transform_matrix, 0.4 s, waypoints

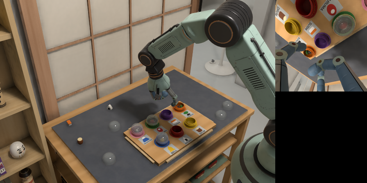R 28 -475 115, -27 7 -96, 25 -96 -13, 56, tips 0 -45 145, -16 -9 110, -39 22 147. Base. Camera 727 209 861, -51 -63 -58, -78 63 0
matrix: 0.932 0.246 -0.266 0.028 0.272 -0.960 0.066 -0.475 -0.240 -0.134 -0.962 0.115; gripper: 0.056; thumb: 0.000 -0.045 0.145; index: -0.016 -0.009 0.110; middle: -0.039 0.022 0.147
base: 0.000 0.000 0.000

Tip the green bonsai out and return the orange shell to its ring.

matrix: 0.929 -0.178 -0.325 -0.004 -0.097 -0.963 0.250 -0.478 -0.357 -0.201 -0.912 0.115; gripper: 0.057
